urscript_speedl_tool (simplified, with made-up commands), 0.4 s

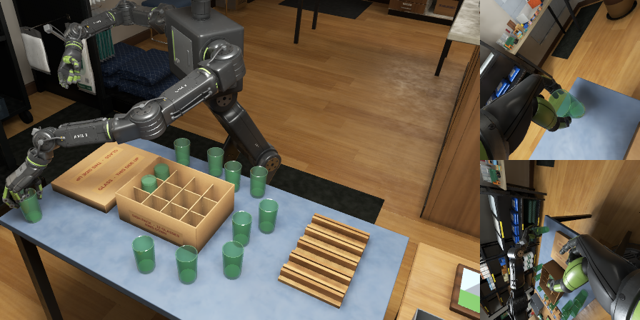R -578 685 1394, 49 1 -87, -50 82 -28, 43, tips 15 7 124, 15 86 125, 6 43 74, -10 40 66, -22 39 60. L -622 898 979, 1 100 0, 86 -1 51, 49, tips 15 -14 124, 24 -80 125, 6 -78 125, -10 -40 65, -21 -39 58. Base. Camera 981, 2 60 80, 100 -3 0

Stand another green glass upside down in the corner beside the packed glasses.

right: speedl(in_tool([0.001, 0.001, 0.000, 0.00, 0.00, 0.00]), a=5)
right: rq_move(142)
right: set_thumb([0.000, 0.000, 0.000])
right: set_index([0.000, 0.000, 0.000])
right: set_middle([0.000, 0.000, 0.000])
right: set_ring([0.000, 0.000, 0.000])
right: set_little([0.000, 0.000, 0.000])
left: speedl(in_tool([-0.002, -0.002, -0.062, 0.00, -0.01, 0.00]), a=5)
left: rq_move(168)
left: set_thumb([0.001, -0.021, -0.005])
left: set_index([0.000, 0.022, -0.002])
left: set_middle([0.000, 0.022, -0.004])
left: set_ring([0.000, 0.000, -0.007])
left: set_little([0.000, 0.000, -0.006])
set_base([0.000, 0.000, 0.000])
